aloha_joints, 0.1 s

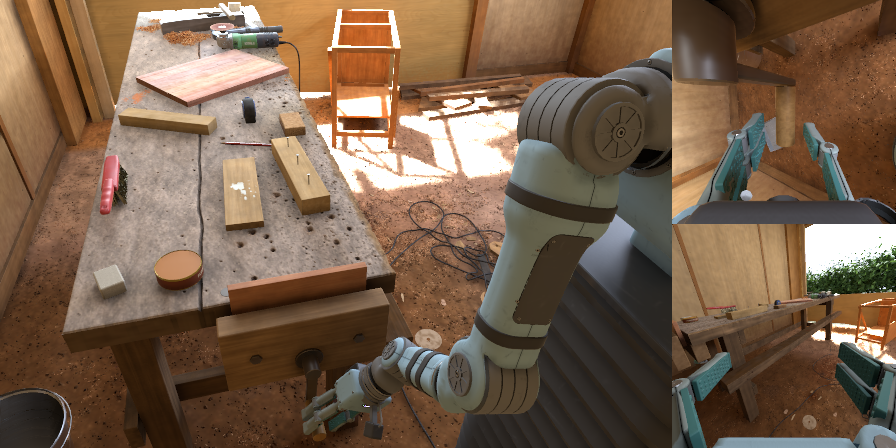R joints -15 34 67 -32 59 -121, 354 -296 832, 76 64 -7, 63 -77 -11, 120. L joints -20 15 69 -31 -46 24, 175 445 605, 17 57 -81, 0 -82 -57, 50. Torso joints 372. Camera -324 556 1449, 77 -21 -60, -26 -97 0
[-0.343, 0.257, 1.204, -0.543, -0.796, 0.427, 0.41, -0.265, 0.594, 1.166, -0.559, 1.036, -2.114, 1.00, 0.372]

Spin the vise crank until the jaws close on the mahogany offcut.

[-0.246, 0.269, 0.983, -0.590, -0.674, 0.491, 0.39, -0.265, 0.594, 1.163, -0.558, 1.038, -2.115, 1.00, 0.372]
